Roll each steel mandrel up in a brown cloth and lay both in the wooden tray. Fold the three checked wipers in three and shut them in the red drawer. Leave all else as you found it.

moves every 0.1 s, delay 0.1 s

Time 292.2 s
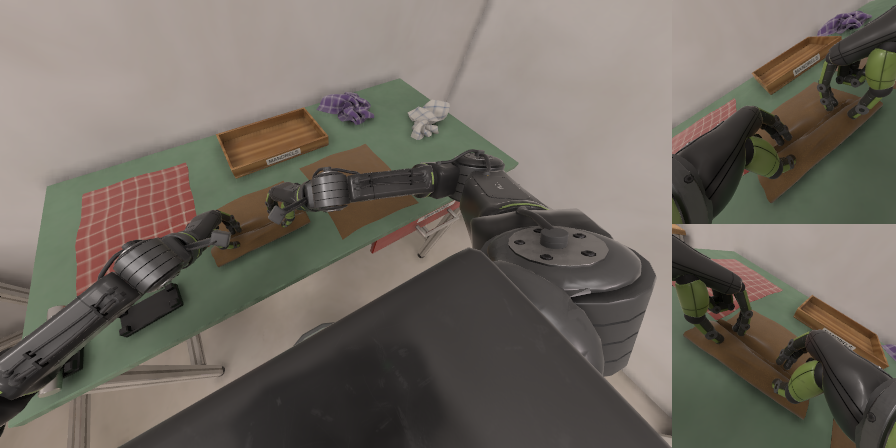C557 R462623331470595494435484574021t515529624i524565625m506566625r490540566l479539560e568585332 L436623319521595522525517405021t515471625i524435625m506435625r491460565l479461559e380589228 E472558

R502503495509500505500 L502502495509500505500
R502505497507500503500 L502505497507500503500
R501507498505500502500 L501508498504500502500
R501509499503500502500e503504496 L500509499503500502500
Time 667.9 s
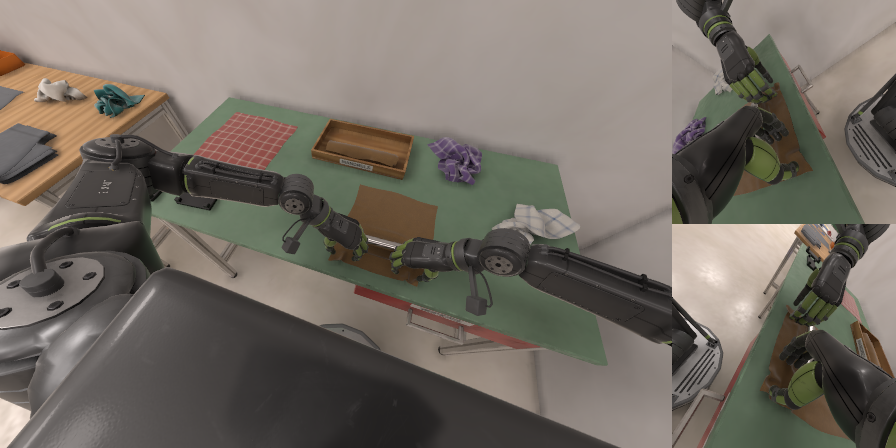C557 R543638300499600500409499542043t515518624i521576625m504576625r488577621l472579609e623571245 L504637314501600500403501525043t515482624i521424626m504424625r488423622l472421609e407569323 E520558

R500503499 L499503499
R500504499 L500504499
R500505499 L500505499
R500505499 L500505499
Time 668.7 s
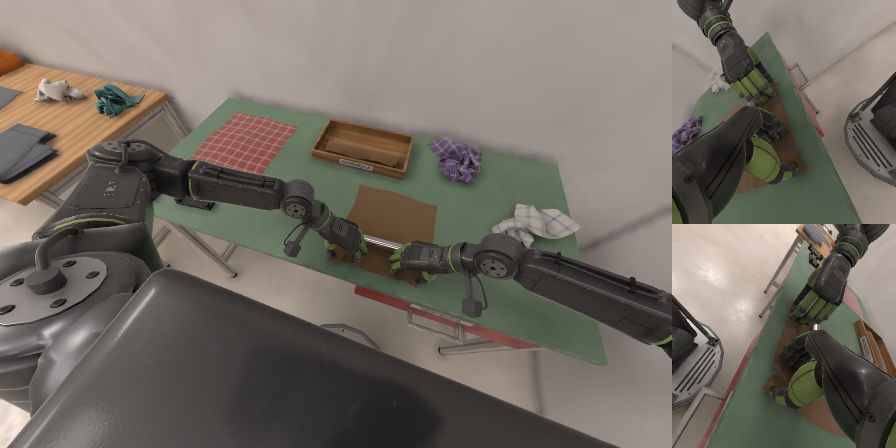C557 R544642300499600500409499542043t515518624i521576625m504576625r488577621l472579609e622572245 L504641314501600500403501525043t515482624i521424626m504424625r488423622l472421609e408571323 E520558

R500503499 L500503499
R500502499 L500502499
Rt500499501
hold
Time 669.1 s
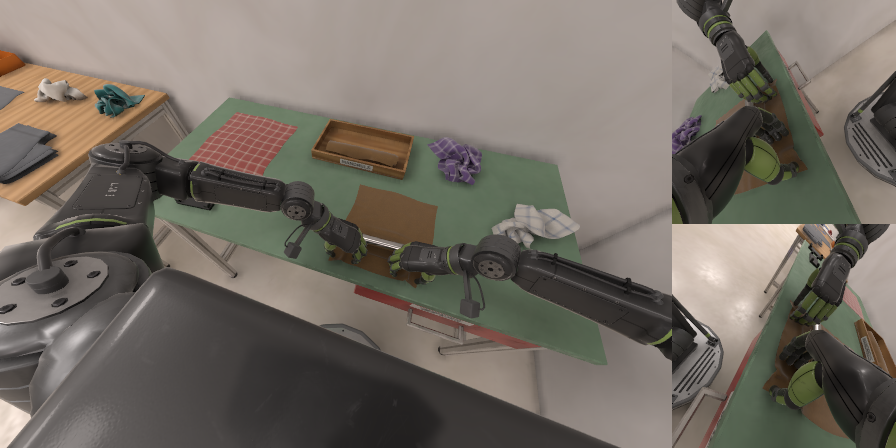C557 R543643300499600500409499542044t515518624i521576625m504576625r488577621l472579609e622573245 L504642314501600500403501525044t515483624i521424626m504424625r488423622l472421609e408572323 E520558

hold
R499502499t500505500i500495500m500495500r500495500l500495500 L501501499t500495500i500506500m500505500r500505500l500505500
R498502500 L502501498
R498502500i500495500m500495500r500495500l500495500 L502501498i500506500m500505500r500505500l500505500
R498502500t500505500i500495500m500496500r500495500l500495500 L501501498t500496500i500506500m500505500r500505500l500505500
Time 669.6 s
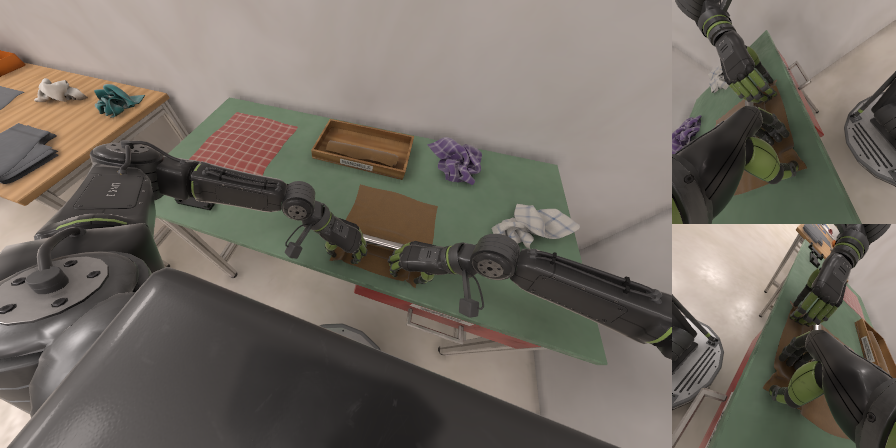C557 R543643300499600500409499542039t515519624i521573625m504572625r488573621l472575609e622573246 L504642314501600500403501525038t515480624i521427626m504427625r488427622l472425609e409572323 E520558

R498502499i500495500m500496500l500495500 L501501498t500496500i500507500m500505500r500505500l500505500
R498502499t500505500i500494500m500496500r499495500l500495500 L502501498t500496500i500507500m500505500r500505500l500505500
R497502500t500505500i500494500m500496500r499496500l500495500 Lt500495500i500508499m500505500r500505500l500505500
R497502500t500505500i500493500m500496501r500495500l500495500 L501502498t500495500i500508499m500505500r500505500l500505500
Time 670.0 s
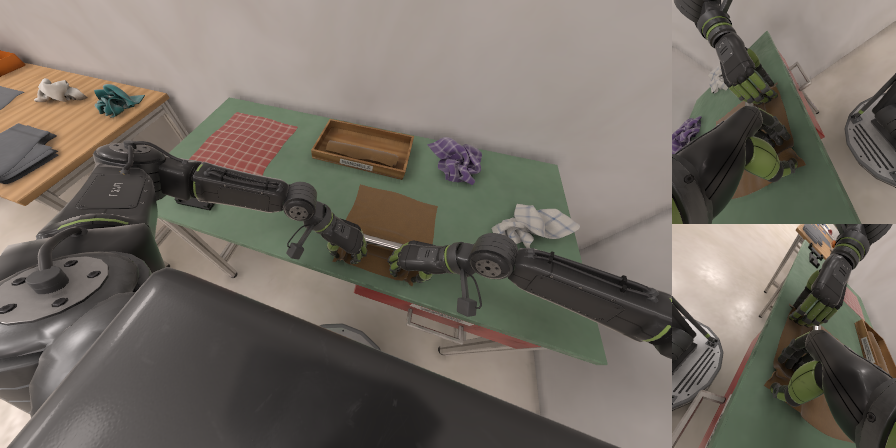C557 R542643300499600500409499542031t515523625i521569626m504567625r488568621l472569609e622573247 L505642314502600500403502525028t515476624i521433626m504433626r488433622l472431609e409573323 E520558

R498502499t500505500i500493500m500496501r500495500l500495500 L501502498t500495500i500508499m500505500r500505500l501505500
R498502499t501506500i500492499m500495500r500495500l501495500 L501502498t500495500i500507500m500506500r500505500l501505500
R498502499t501506500i500492499m500494499r500495500l501495500 L502502498t500495500i500506500m500506500r500505500l500505500
R499502500t500505500i500493500m500494500r500495500l500495500 L502502498t500495500i500506500m500506500r500505500l500505500
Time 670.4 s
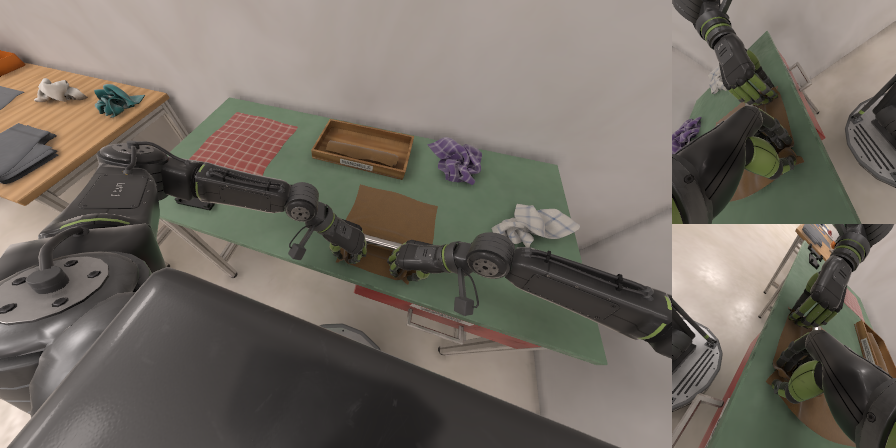C557 R541643301499600500409499542021t514528625i521563626m504563626r487562621l472564609e621574248 L506642313501600500403501525017t515472625i521440626m504439626r488438622l472436609e410573324 E520558

R499502500t500506500i500493500m500495500r500495500l500495500 L502502498t500494500i500507500m500506500r500505500l500505500
R498503499t500506500i500492499m500495500r500495500l500495500 L501502498t500494500i500507499m500506500r500505500l500505500
R498503499t500506500i500491499m500494500r500495500l500495500 L501502498t500494500i500508498m500506499r500505500l500505500
R499503499500500499500t500506500i500497499m500495500r500495500l500495500 L501502498t501494500i500506498m500506499r500505500l500505500
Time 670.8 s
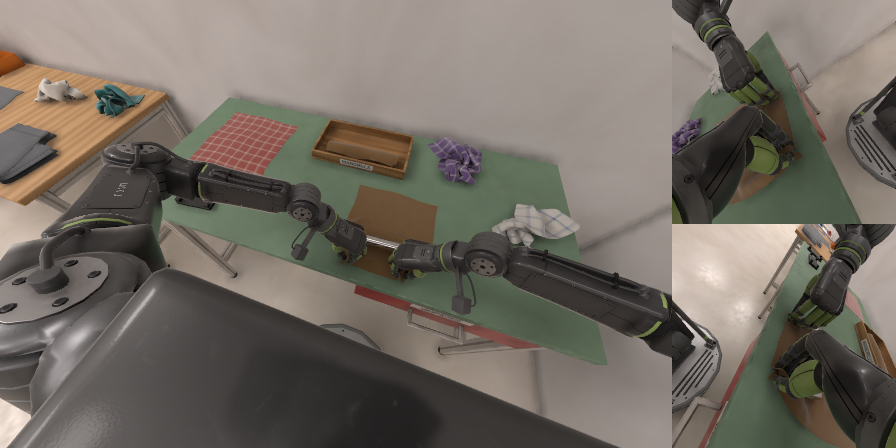C557 R540643301498600500409498542005t515535625i521556626m504555626r487555622l472556609e621574248 L507642313502600500403502525002t514465625i521448626m504447626r488446622l472444609e411573324 E520558

Rt500507499m500494499r500495500l500495500 Lt501492498i500504499m500502499r500506500l500506500
Rt501508497i499494498m500497498r500495500l500496500 Lt503480493i499511496m500505498
Rt502518493i498487496m500495497 Lt504469487i498516493m501508496
Rt504528487i498482493m501492496 Lt505467485i497518491m501510495
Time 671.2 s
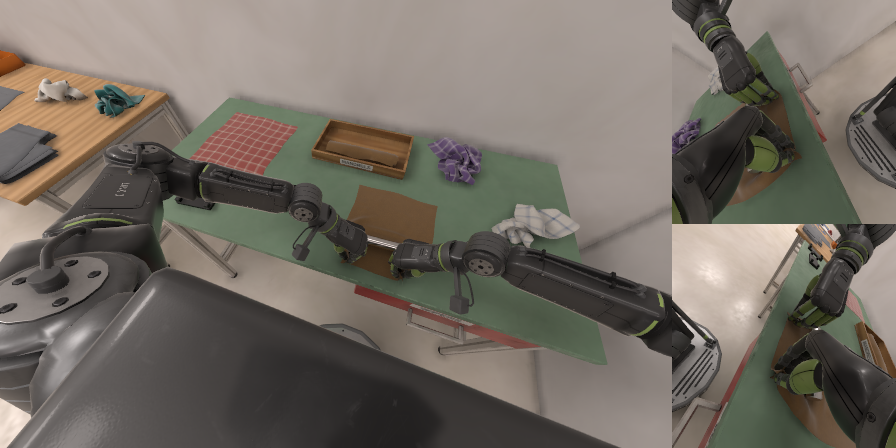C557 R539643301499600500409499542000t514539625i521553626m504551626r487549622l472550609e620575249 L508642313501600500403501525000t514464625i522451625m504450626r488452622l472451609e412574325 E520558

Rt504531486i498481492m501491496 Lt505468485
R501502499
L499501499
R501500499t505531485 L499500499499500501500
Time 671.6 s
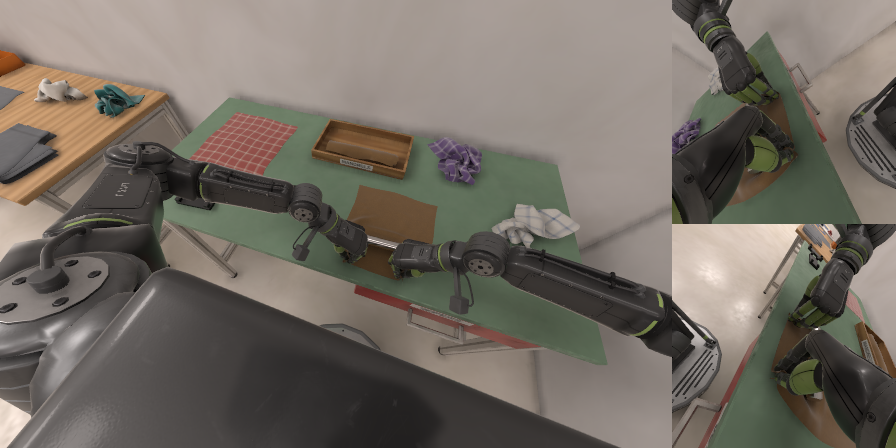C557 R539643301499600500409499542000t514539624i521551626m505550625r487547622l472549609e620575249 L508642313502600500403502525000t514462625i521450625m505450626r488453622l472451609e412574324 E520558

R501498500499500500500 L500498500
R501496501498500501500 L500495501499500501500
R501494501498500501500 L500493501498500500500
R501493500498500501500 L500493501498500500500
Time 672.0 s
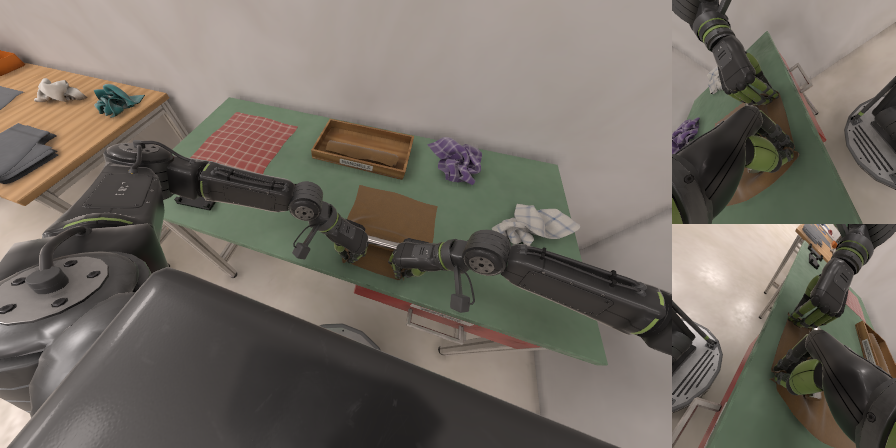C557 R539642301498600499409499542000t514540625i522551626m505550626r487547622l472549609e620574249 L508641313500600498403501525000t514462625i521450626m505450626r488453622l472451609e412573325 E520558

R500493500 L500493501498500501500
R500493501499500500500 L500493500
R500494500498500501500m500491495 L501495501499500500500
R501496500 L500497500499500500500
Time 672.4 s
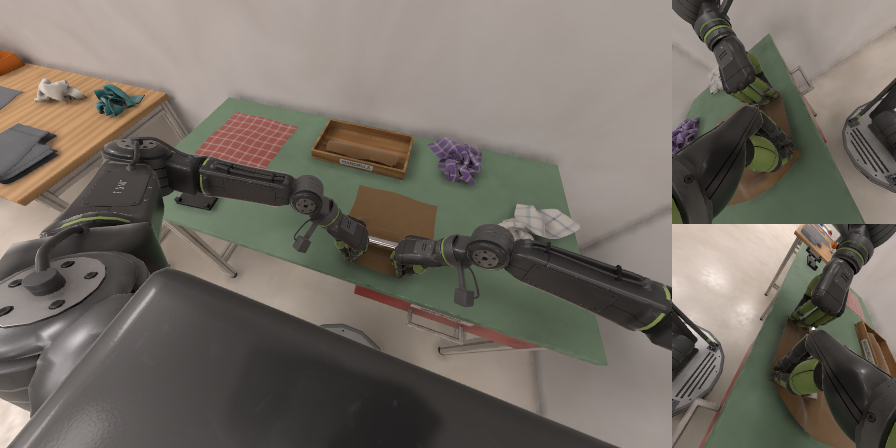C557 R540640302498600496409499542000t514540625i522551626m505550626r487547622l472549609e620573250 L508639313500600496403501525000t514462625i521450626m505450626r488453622l472451609e412572325 E520558

hold
hold
L500499499
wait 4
R500497501499500500500 L500496501498500501500
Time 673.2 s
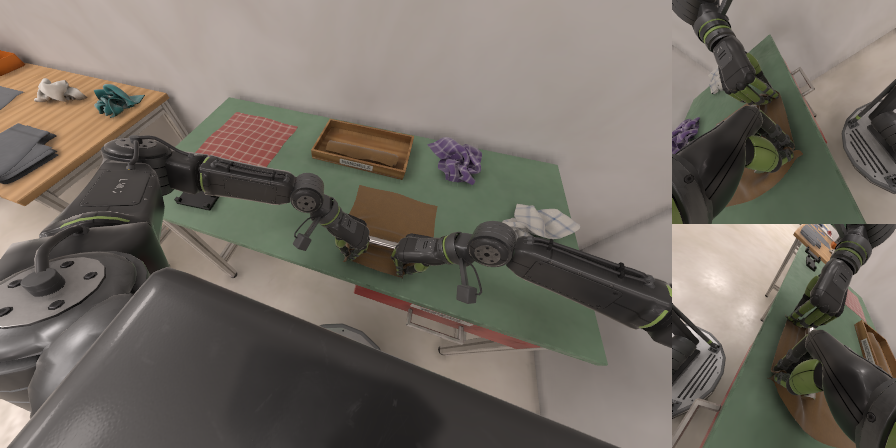C557 R540639302497600495409499542000t514540624i522551626m503549625r487547622l472549609e621573250 L508638314500600495403501525000t514462625i521450626m505450626r488453622l472451609e412571325 E520558

R501494503497500501500 L501494503497500501500
R502492506496500501500 L502493505496500501500
R502492506495500502500 L502492506495500502500
R502492507495500502500 L502492507495500502500
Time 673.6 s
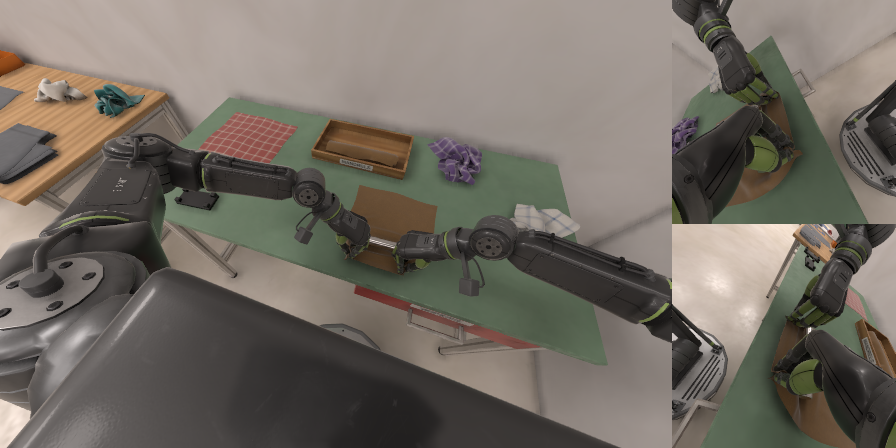C557 R540637304496600491409500542000t514540624i522551626m503549625r487547622l472549609e620572251 L509636315498600490403501525000t514462625i521450626m505450626r488453622l472451609e413571326 E520558

R503493508495500502500 L502493507495500502500
R503494508494500502500 L503494508495500502500
R503494509494501502500 L503494509494500502500
R504494510494500502500 L503494510494500502500
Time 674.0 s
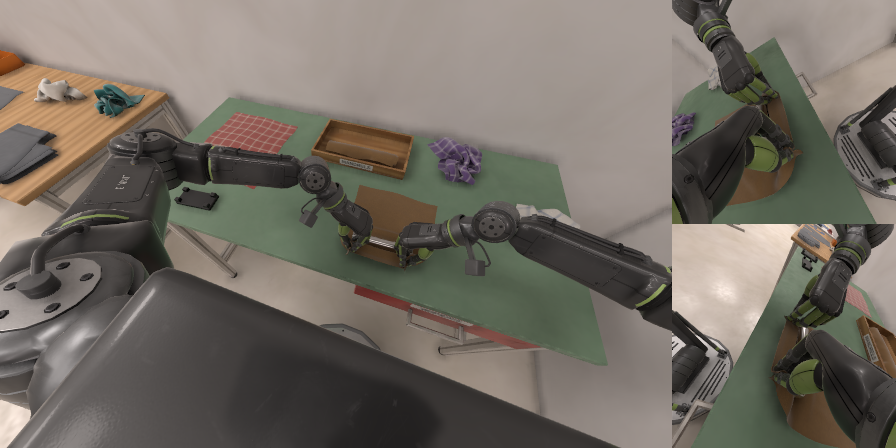C557 R542634307493598483409500542000t514540624i522551626m503549625r487547622l472549609e619571254 L510633318495598482403500525000t514462625i521450626m505450626r488453622l472451609e416570327 E520558

R505494511494500502500 L504494512494500503500
R504495512494500502500 L505496512494500503500
R504496512493500502500 L505496512493500502500
R505498512493500503500 L504498512493500502500
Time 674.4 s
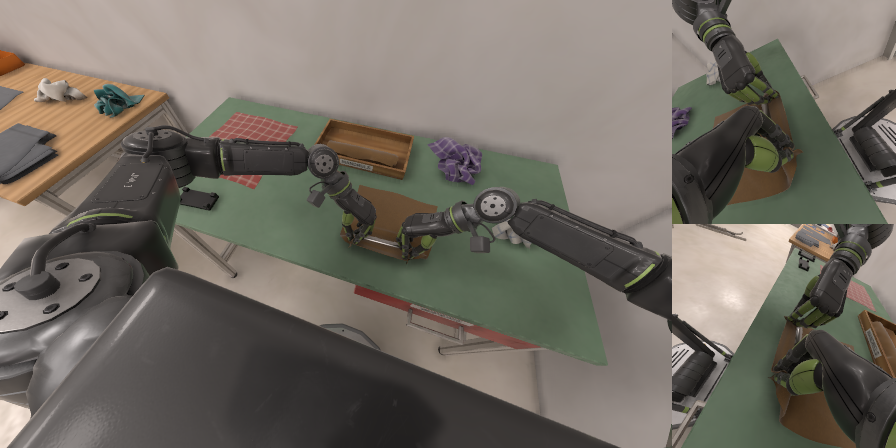C557 R543632312489596474409501542000t514540624i522551626m503549625r487547622l472549609e617572258 L511631323491596473403498526000t514462625i521450626m505450626r488453622l472451609e420570329 E520558

R505499512492500503500i497482492 L504499513492500503500
R504500512491500503500 L505500513491500503500
R504501513491500503500 L504502513491500503500e520502505
R505503512491500503500 L504503512492500503500
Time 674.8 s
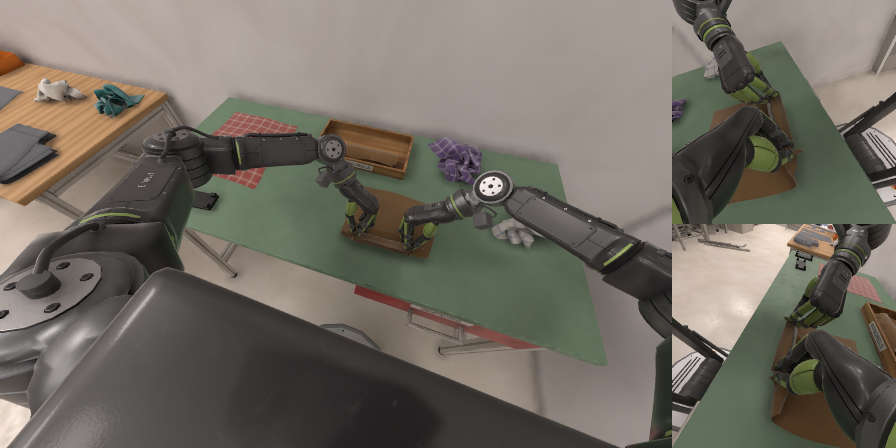C557 R545632317485591462409502542000t514540624i522550626m503549625r487547622l472549609e612573264 L513631328488591461403498526000t514462625i521450626m505450626r488453622l472451609e427573331 E520558

R504503511491500503500 L504502511492500504500
R504503510492500503500e484502517 L504503510491500504500
R504503509492500503500 L503503509491499503500
R504504509492500503500 L502504508492500503500
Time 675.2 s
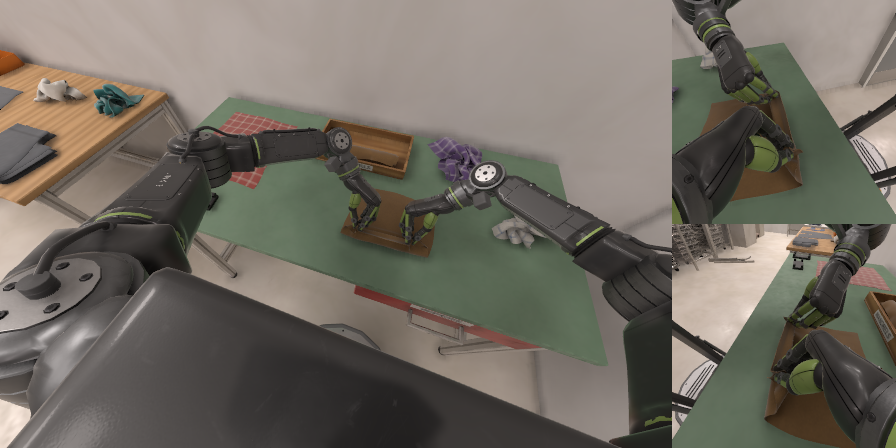C557 R547633321481585451409503541000t514540624i522550626m503549625r487547622l472549609e606575270 L515632332483585451404496526000t514462625i521450626m505450626r488453622l472451609e436574332 E520558

R502505507492500502500 L502505508492500503500
R502504506492500502500 L502505507493500503500
R502504505492500502500 L502504505493500503500
R502504504493500502500 L502503504494500503500
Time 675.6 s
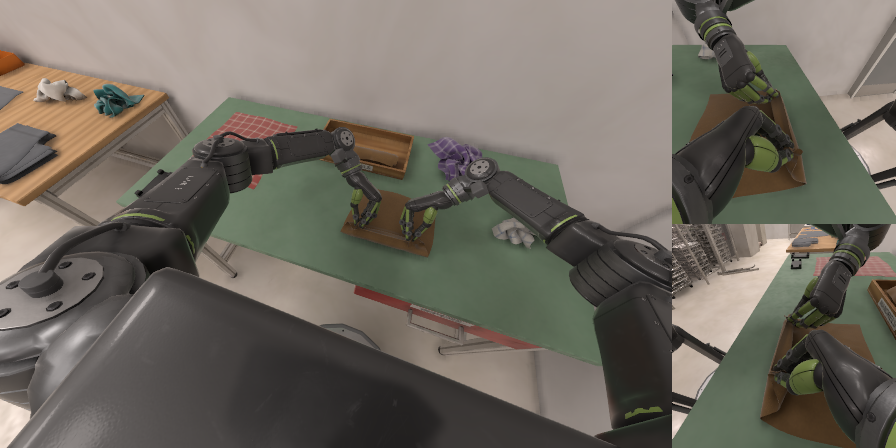C557 R548635325477577440409505541000t514540624i522550626m503549625r487547622l472549609e598577276 L516634336480577439404495526000t514462625i521450626m505450626r488453622l472451609e445577332 E520558

R502503503495500502500 L501503503495500502500
R501501501497500501500 L500501501497500501500
hold
hold
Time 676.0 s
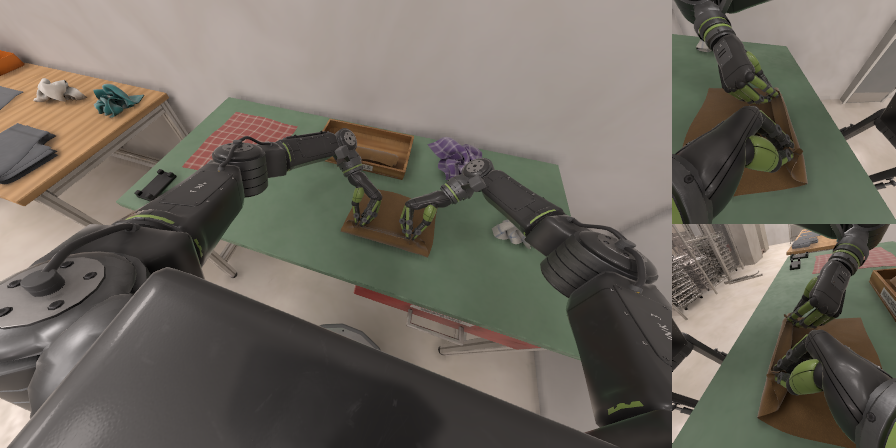C557 R549637327475571434409506541000t514540624i522550626m503549625r487547622l472549609e591579280 L517636338478571433404495527000t514462625i521450626m505450626r488453622l472451609e452579331 E520558

hold
hold
R501499499t504527488i497485494m502495497r500502500l500502500 L499500500500500500500t505473488i498516493m500507496r500498500l500498500
R502499499t502510495i498500499m501506499r500507500l498509501 L498500501t503490495i499501498m499495498r499490501l498490501
R502499498t501489500i500516501m500516501r499524502l499520501 L497499501t502510500i500486501m499485500r499480501l499479501
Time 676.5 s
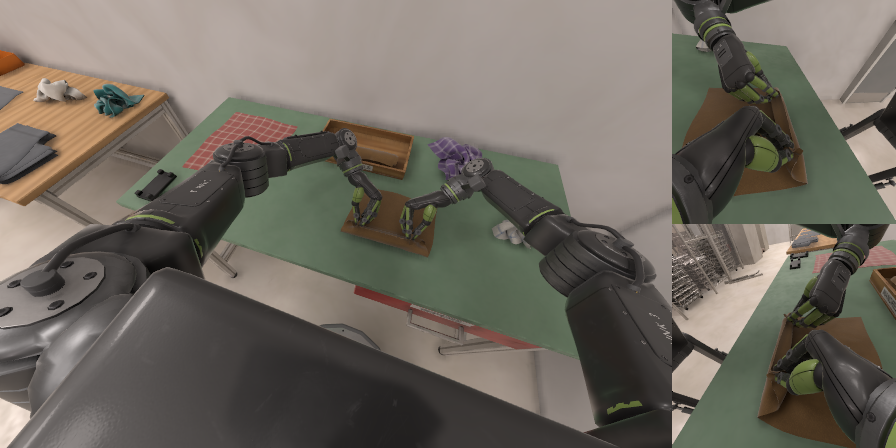C557 R549637327475571434409506541000t514540624i522550626m503549625r487547622l472549609e591579281 L517636338477571433404494527000t514462625i521450626m505450626r488453622l472451609e453579331 E520558

R503499498t501480500i499518500m500520501r499522500l500521500 L497499500t502518501i500480500m500481500r500477501l501477500
R503499498t501477501i499517499m500515500r501515500l502514499 L497499500t501520501i500480499m500485500r501486499l502486499
R502498499t500488500m500509499r501506499l501507499 L497499500t500510500i500489499m500491500r501493499l502493499
R502498499t500497500l501503499 L497498501i500497500
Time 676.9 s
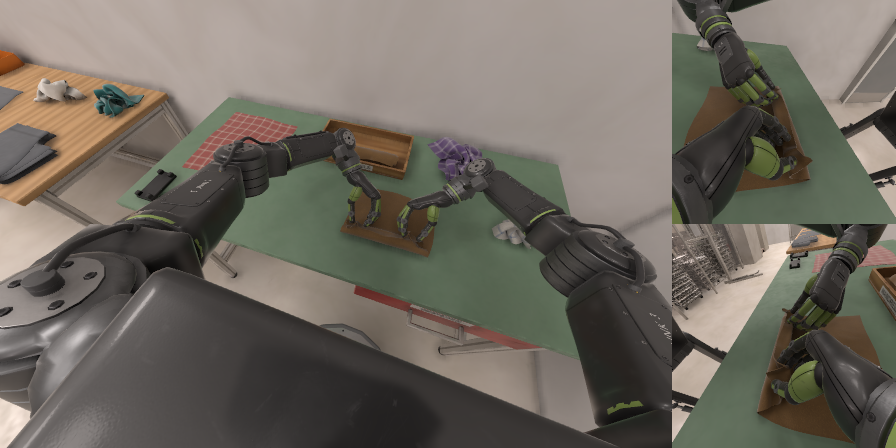C557 R550637327475571434409506541030t515524624i521569626m504569626r487570622l472572610e591579281 L516636339477571433404495527030t515476625i521431626m504431625r487430623l472427610e452579331 E520558

R502499499t500501500i500501500m500501500
R502499499 L498499500
R502499498 L497499501
R502499498 L497499501
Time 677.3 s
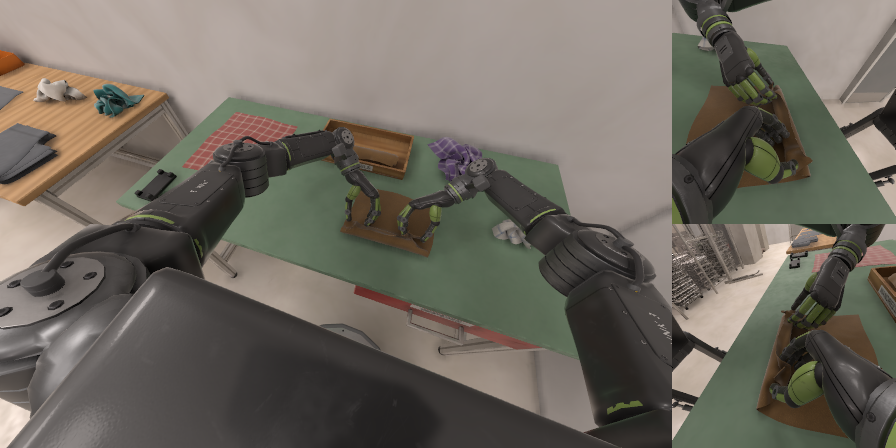C557 R551637327475571434409506541037t515521624i521573626m504572625r487573622l472574609e591579281 L515636340477571433404495527036t515479624i521428626m504427625r488427622l473425609e452579331 E520558

R503499498 L498499500
R503499499 L498499500
R502499499 L498499500
hold
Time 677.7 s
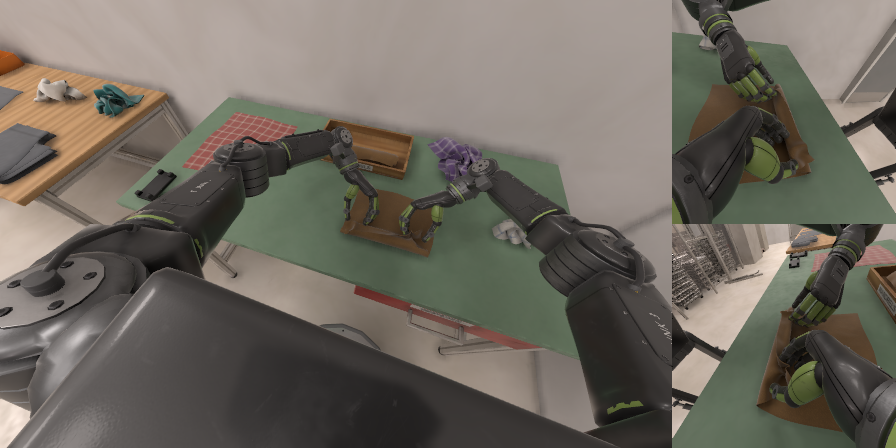C557 R553637327475571434409506541036t515521624i521573626m504572625r487573622l472574609e591579281 L514636341477571433404495527036t515479624i521428626m504427625r488427622l473425609e453579331 E520558

R500498498
hold
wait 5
R499498497
hold
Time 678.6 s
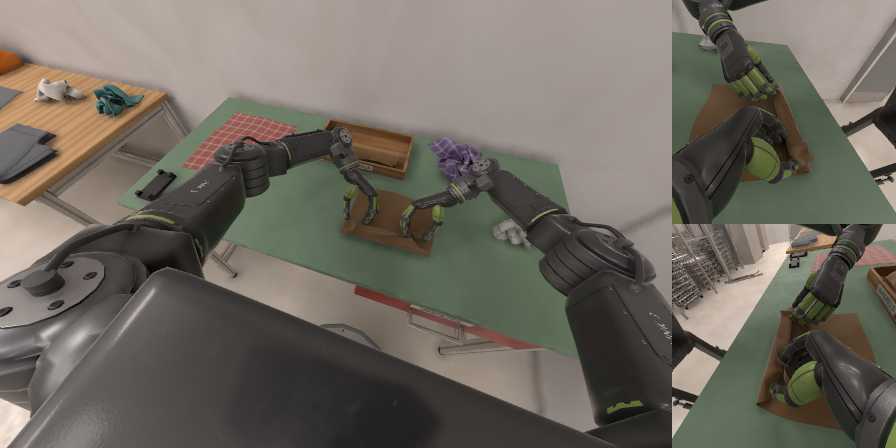C557 R553637327475571434409506541036t515521624i521573626m504572625r487573622l472574609e591579281 L514636341477571433404495527036t515479624i521428626m504427625r488427622l473425609e453579331 E520558

R500499498
hold
R501498501502500500500 L499498501502500499500
R503496504505500499500 L500496506505500498500
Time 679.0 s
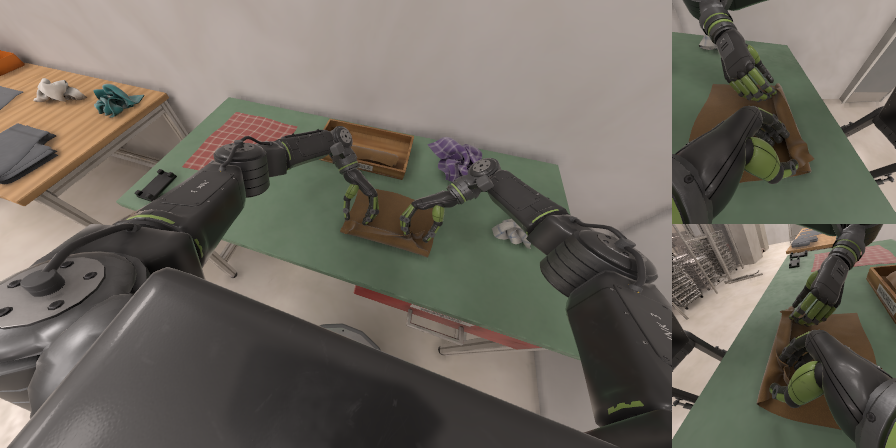C557 R553637327475571434409506541036t515521624i521573626m504572625r487573622l472574609e592579281 L514636341477571433404495527036t515479624i521428626m504427625r488427622l473425609e453579331 E520558

R504493506507500497500 L500493508507500498500
R504492504509501496500 L499492506509500497500
R504491501510502496500 L498491503510498497500
R503490498510504495500e523489486 L497490500511496498500e475488503
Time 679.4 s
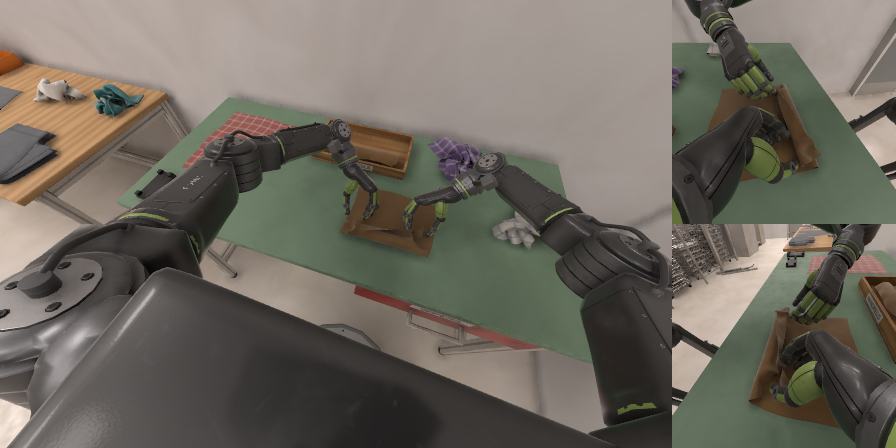C557 R555635330478579443409505542036t515521624i521573626m504572625r487573622l472574609e595577279 L514634345480579442404495526036t515479624i521428626m504427625r488427622l473425609e449576332 E520558

R502487497510505494500 L497488499511495498500
R502486496509505494500 L497487498511495498500
R502486495509505495500 L497486497510495498500
R501485495509505495500 L497486497510495498500
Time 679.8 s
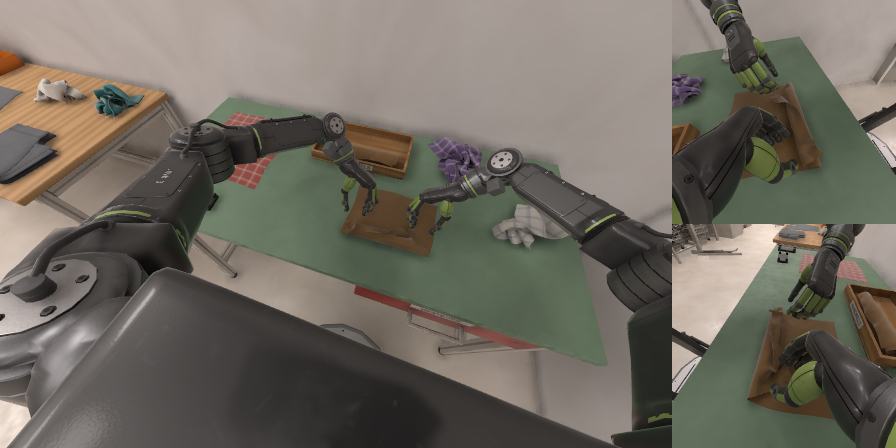C557 R556630330482588456413506549036t515521624i521573626m504572625r487573622l472574609e606572272 L513630345486588454402494518036t515479624i521428626m504427625r488427622l473425609e437571333 E520558

R501485496508504496500 L498487497509495499500
R501486496507504496500 L499487497508496499500
R500490497505503497500 L499490498506498499500
R500495498
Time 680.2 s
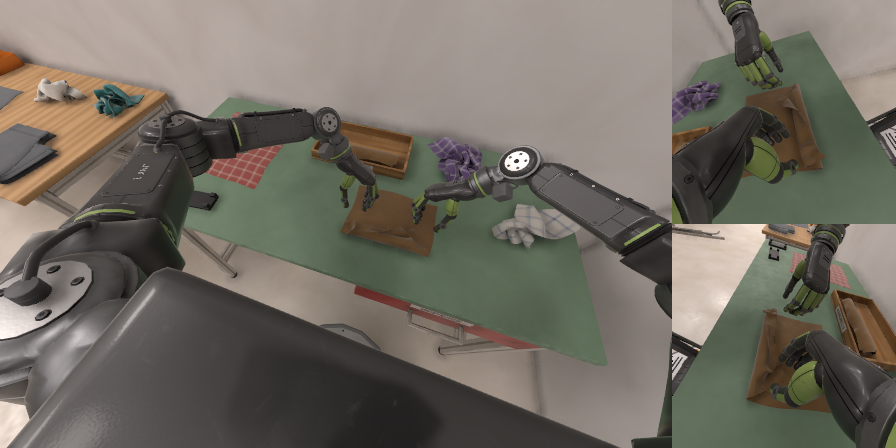C557 R557625329485594468417506555036t515521624i521573626m504572625r487573622l472574609e613567265 L513625345491593466401494511036t515479624i521428626m504427625r488427622l473425609e428567332 E520558

hold
hold
hold
hold
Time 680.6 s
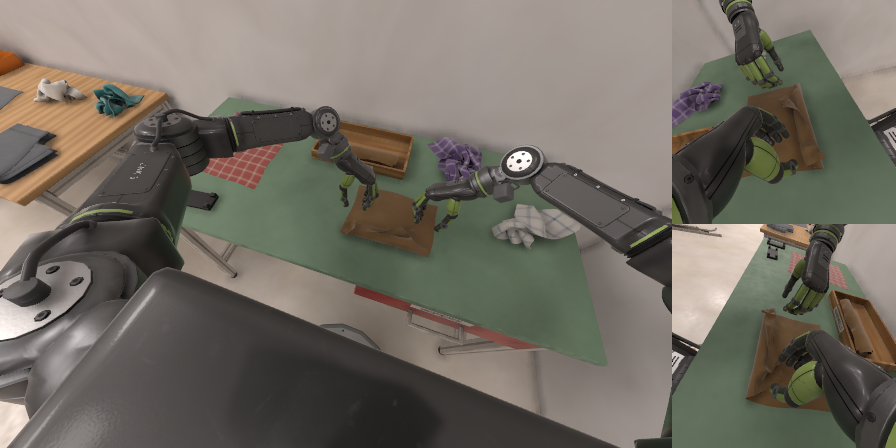C557 R557624329486594468417506555036t515521624i521573626m504572625r487573622l472574609e614566264 L513624345491594467401494511036t515479624i521428626m504427625r488427622l473425609e427566332 E520558

E498500
E481500
E451500
E418500
E394500
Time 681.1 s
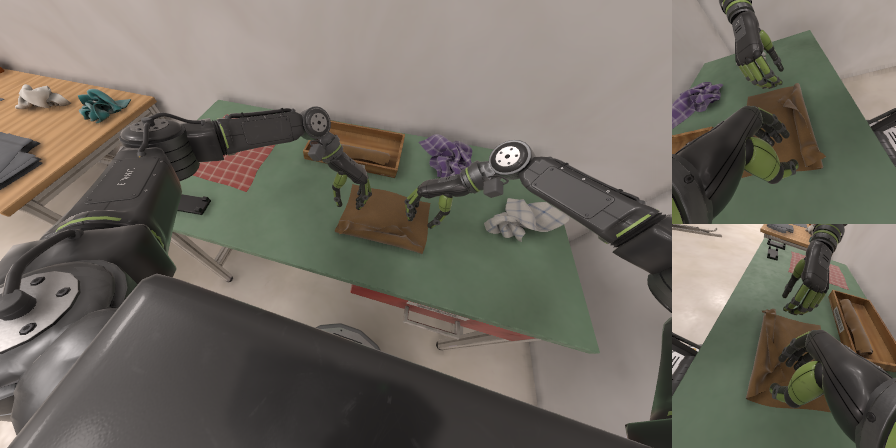C557 R550624333488594467413506549036t515521624i521573626m504572625r487573622l472574609e612566272 L504624346494594466400495504036t515479624i521428626m504427625r488427622l473425609e420566327 E516558

E387500
E399500
E429500
hold
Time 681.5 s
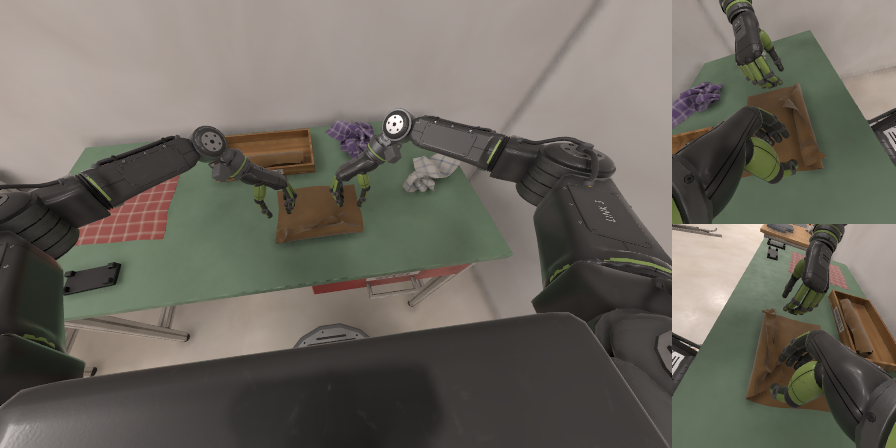C557 R502624346504594465400506506036t515521624i521573626m504572625r487573622l472574609e583566319 L455624338509594467409495459036t515479624i521428626m504427625r488427622l473425609e387566283 E490558

hold
hold
hold
hold
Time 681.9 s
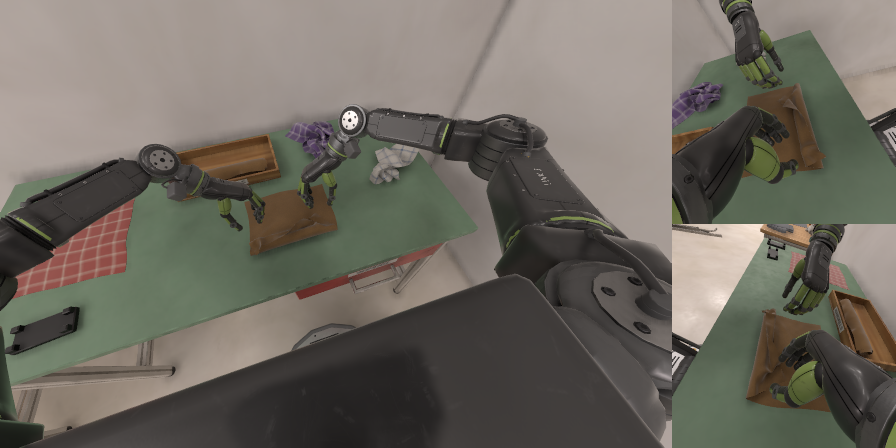C557 R487624345508594466400506492036t515521624i521573626m504572625r487573622l472574609e571566329 L442624331514594468415495447036t515479624i521428626m504427625r488427622l473425609e382566268 E482558

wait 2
Lt500501501i500498501
Lt499508502i501489502m500494501r500506498l500502500
Lt499520501i501481501m501482501r501521484l503517495
Lt500525499i502473498m502474500r502530465l506534477
Lt501524497i502481498m502474499r502524453l505532460
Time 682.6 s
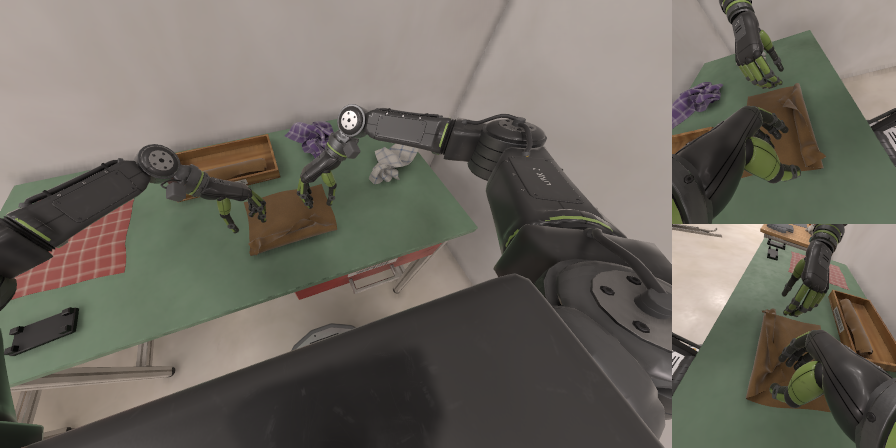C557 R487624345508594466400506492036t515521624i521573626m504572625r487573622l472574609e571566329 L441624331514594468415495447064t514493626i522412627m504415627r488444611l475438606e382566268 E482558

Li501489498r501510464l502515459
Lt500507498i501495498l500502476
Ll501499493
Lr500500498l501500498
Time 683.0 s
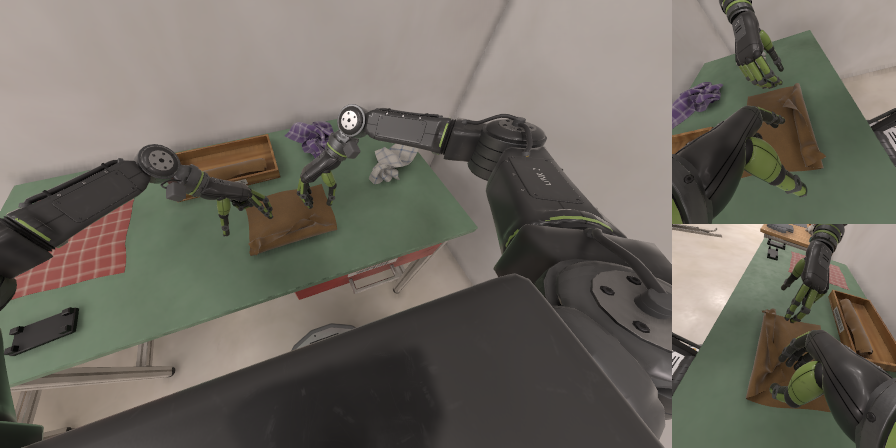C557 R487624345508594466400506492036t515521624i521573626m504572625r487573622l472574609e571566329 L441624331514594468415495447096t515512623i523396625m506394626r490461568l478462563e382566268 E482558

Rt500499500i500502500m500501500 Li500497499r500499499l501500498
Rt499491502i501511502m500507502r500494497l500498500
Rt499479502i502519502m501518502r501480485l503485496 Lr500499499
Rt500475500i502526499m502527501r502470466l506468480
Rt501477497m502526499r502476454l506469462
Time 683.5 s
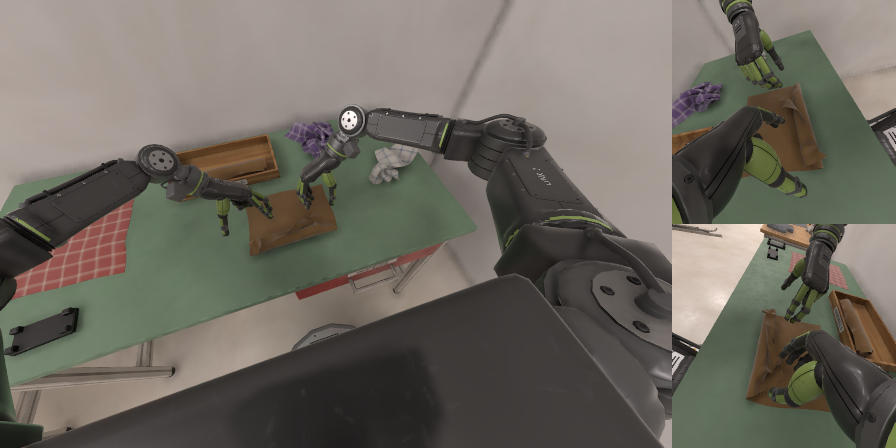C557 R487624345508594466400506492057t514511626i522584628m504581627r488563616l473569608e571566329 L441624331514594468415495447096t515512623i524396625m506394626r490460566l479461560e382566268 E482558

Ri501513497r501490463l501483459
Rm501507498
Rl501500492
Rr501500498l501500498
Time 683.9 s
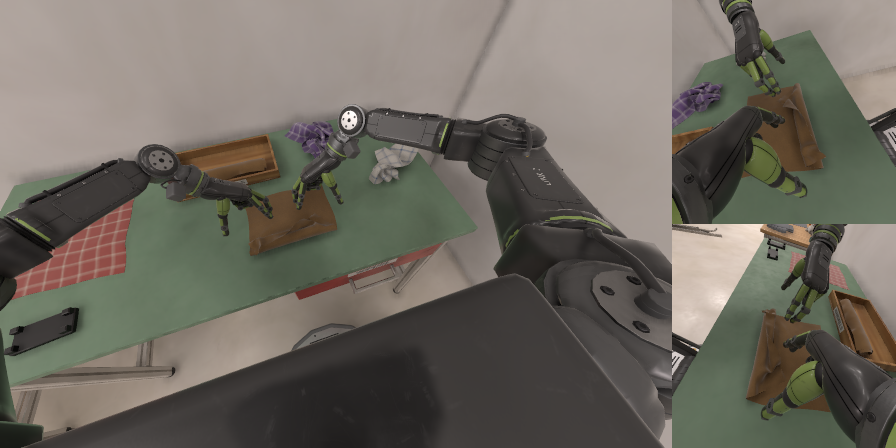C557 R487624345508594466400506492096t515489623i523604625m506606626r490540570l478538566e571566329 L441624331514594468415495447096t515512623i524396625m506394626r490460566l479461560e382566268 E482558

R501499498501501500500t500509501i500490501m500490500l501500498 L500499498501498501500t500485502i500509501m500509500
R502499497502505501500t500511501i500487501m500487500r500500499 L501499497502495501500t500483502i500512501m500512500
R502499497503508501500t500514501i500488500m500488500 L501498495503493501500t500485501m500511500
R502498496504509501500t500512500i500490499m500488500 L501498494504491501500t500489500i500504498m501511500
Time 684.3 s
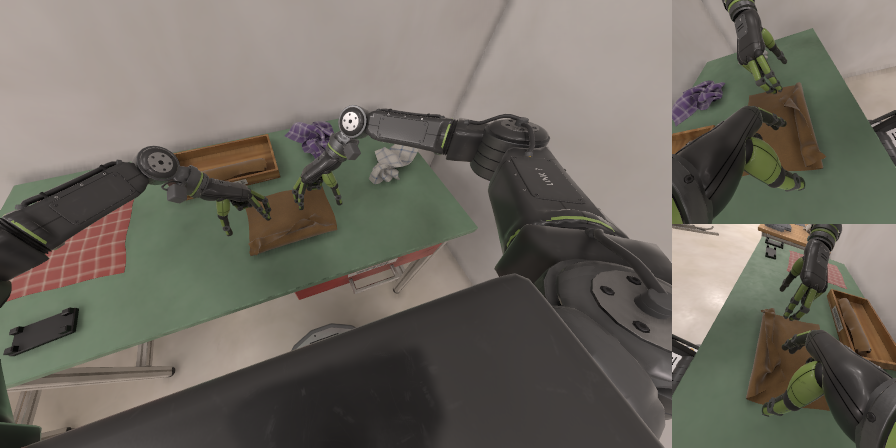C557 R487624345507594467400505496086t515496624i523595626m506598625r490540566l479539560e573566329 L442624331514594470417495444082t515501625i523405627m506402626r490460566l479461560e381566266 E482558

R502498495505510502500t500512500i500489500m500488500e514493496 L501498495504489502500t500489500i500506499m501512500
R503499495505511502500t500512500i500488500m500488500 L501499495505489502500t500487500i500509500m500512500e492492489
R503499495505512501500t500512500i500488500m500488500 L501499494505488502500t500489500i500511500m500512500
R503499495505513501500t500510500i500488500m500488500 L501499494505487502500t500491500i500510500m500512500
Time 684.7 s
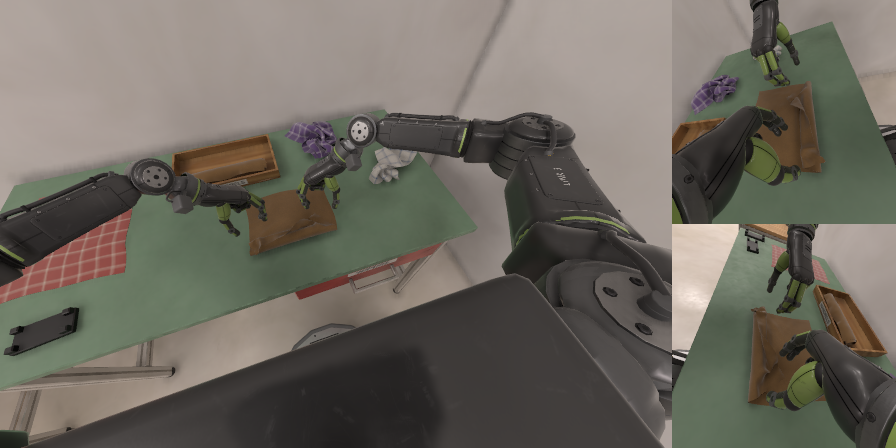C557 R488624344500596473401503511056t515511625i523581626m506583625r490540566l479539560e580564327 L442624329515596478426496432055t515486625i523414626m507417626r490460566l479461560e377563261 E482558

R503499494505513502500t500509500i500488500m500488500 L502499494505487502500t500491500i500511500m500513500
R503499493506513502500t500509500i500495500m500495500 L502499493506487502500t500492500i500512500m500506500
R502499493506514501500t500503500i500496500m500495500 L502499492506487502500t500496500i500506500m500506500
R502499492505514502500t500504500 L502499493506486501500t500497500i500506500
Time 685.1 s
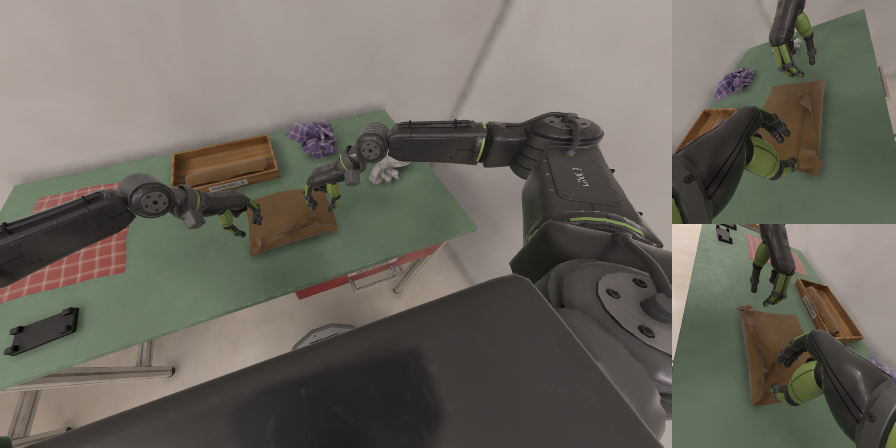C557 R488624342494598482405499530030t515523625i523567626m506569625r490540566l479539560e586561324 L442624327516598489441500419029t515474625i523428626m506431626r490460566l479461560e373561255 E482558

R502500492505514503500t500502499m500499499 L503500493506486501500t500496499i500503499m500504499
R501500492504514505500t500510498i500495499m500496499r500500498l500501498 L504500493506486499500t500499499i500503499m500501499
R500501492504514506500t500502500i500498500m500499500r500501500l500500499 L505501493506486497500i500501500
R499503492504513506500t500506499i500497499m500497500r500500499l500500499 L506502494506487497500
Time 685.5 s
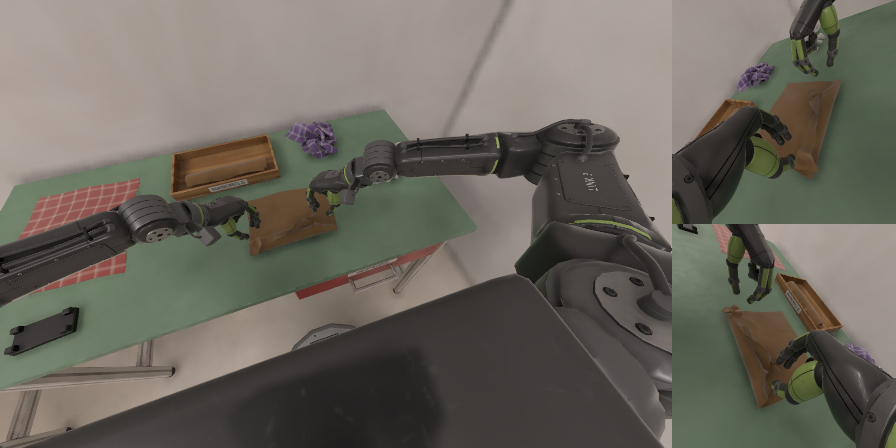C557 R489624340488599490412494547024t515527624i523565626m506567625r490540566l479539560e591563321 L443624325516599500457507410021t515471624i523434625m506435625r490460566l479461560e371563250 E482558

R497504491503513506500t500497501i500502500m500501501r500500501l500500501 L508503495507487497500
R495504491503513506500 L509503495507487497500
R494504491504512506500 L510504495506487497500
R493505491504512506500 L512504496506488497500
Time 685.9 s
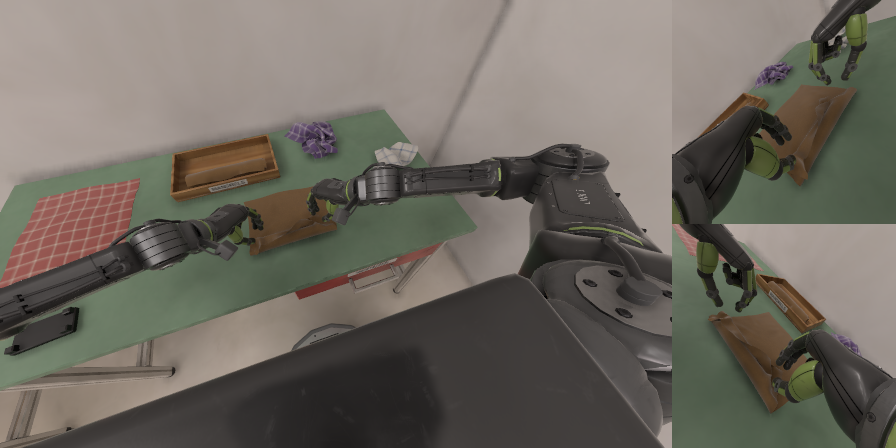C557 R487626337476597499426482565020t515530624i523564625m506565625r490540566l478539560e593572318 L447626324520597514479518404022t515472624i523434626m506435625r490460566l479461560e372572246 E482558

R493505491503511506500 L512505496506489498500e509521502
R494505491503510505500 L511505497505490498500
R494505491503510505500 L511504497505491498500
R494504492502509504500 L510504497505491498500
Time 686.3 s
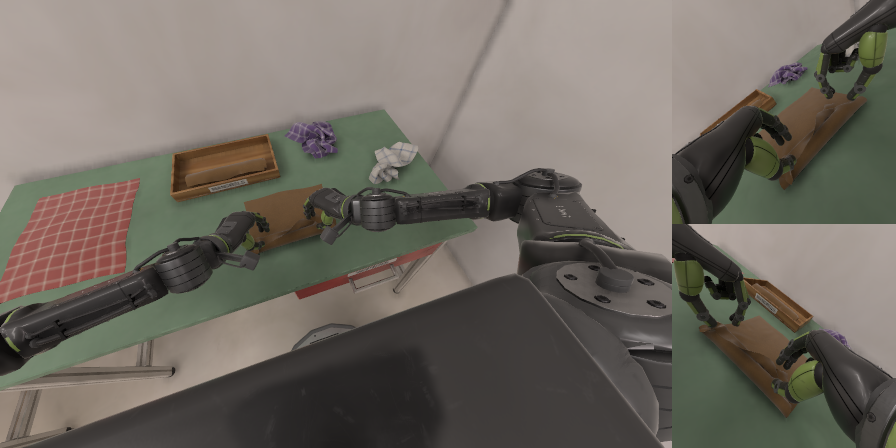C557 R484628333469595509440473575022t515528624i523565625m506565625r490540566l478539560e591582315 L451628323520594526496527404022t515472624i523434626m506435625r490460566l479461560e375581246 E482558

R495503493502507503500 L509503497504493499500
R497501496
L501499499500499500500
R500500500500500500500
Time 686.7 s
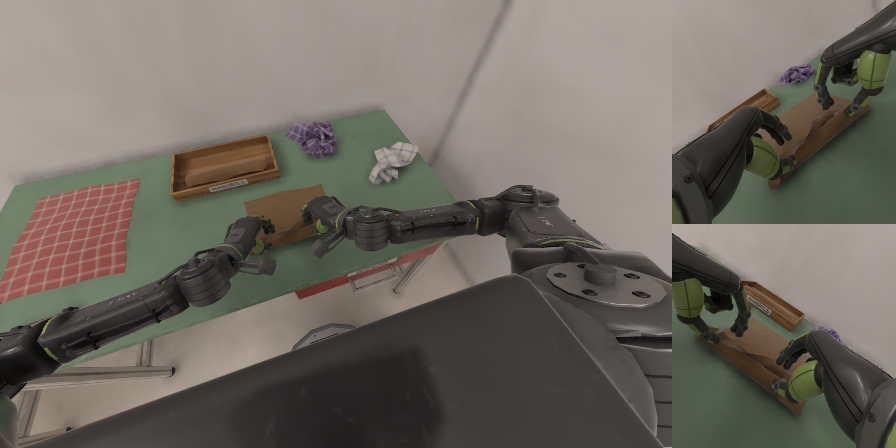C557 R481630331465593515449468580022t515528624i523565625m506565625r490540566l478539560e588589312 L455629322519593532506532405022t515472624i523434626m506435625r490460566l479461560e379588246 E482558

Re500497502
hold
hold
hold
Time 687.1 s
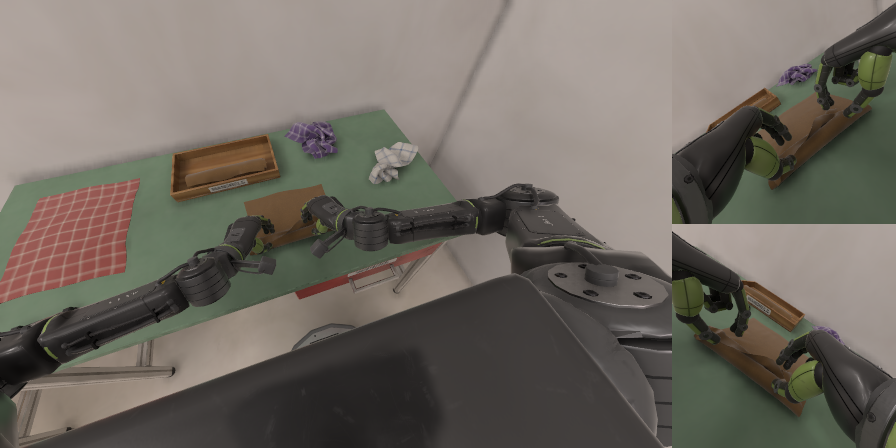C557 R481630331465593515449468580022t515528624i523565625m506565625r490540566l478539560e588589313 L455629322520593532507531405022t515472624i523434626m506435625r490460566l479461560e379588246 E482558

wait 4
R501501499 L501501499
R501502499 L501503498
R500503499 L501504498
R500504499 L500504498
